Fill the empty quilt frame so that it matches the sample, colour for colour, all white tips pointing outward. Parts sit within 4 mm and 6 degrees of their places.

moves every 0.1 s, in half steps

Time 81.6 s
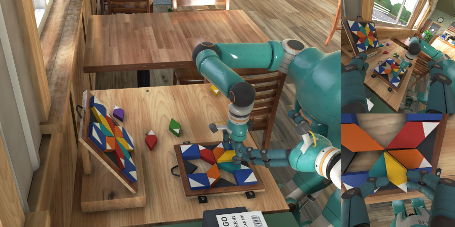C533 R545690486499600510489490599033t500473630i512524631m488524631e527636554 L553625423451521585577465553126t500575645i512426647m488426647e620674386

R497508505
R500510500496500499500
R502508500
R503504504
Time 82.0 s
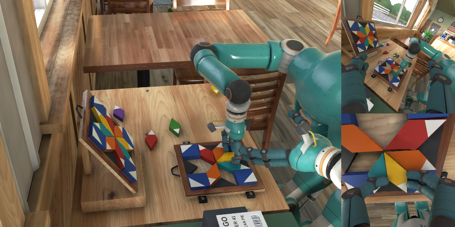C533 R545692486500600500488500599033t500473630i512524631m488524631e526638558 L553625423451521585577465553126t500575645i512426647m488426647e620674386

hold
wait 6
Rt500504498i500497499m500496498
R500498500t500501500i500499500m500499500
R500496500t500499500i500501500m500501500
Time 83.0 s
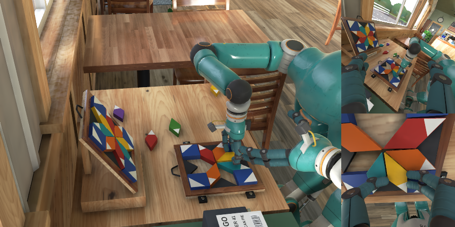C533 R545692487500600500488500599033t500473630i512524631m488524631e526638559 L553624423451521585577465553126t500575645i512426647m488426647e620674386

R500492500t500497500i500503500m500503500
R500480500t500496500i500504500m500504500
R501468504500498500500t500494500i500508500m500508500
R500474522500490500500i500506500m500506500
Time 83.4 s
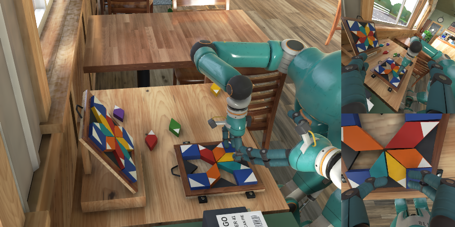C533 R545688487500600500488500599040t500470630i512527631m488527631e526636559 L553624423451521585577465553126t500575645i512426647m488426647e620674386

R499488547500478500500
R499496582500464500500
R500498608500450500500e502496609
R499500624500444500500
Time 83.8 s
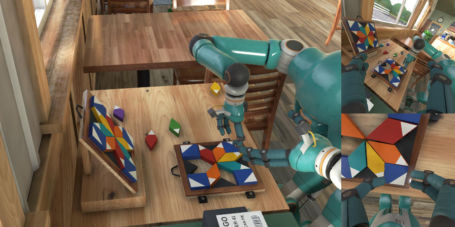C533 R545686500500600500468500595047t500467630i512531631m488531631e526635575 L553625423451521585577465553126t500575645i512426647m488426647e620674386

R500500628500442500500
R500500628502442500500
R502500628502440500500
R502502628502440500500e576476634
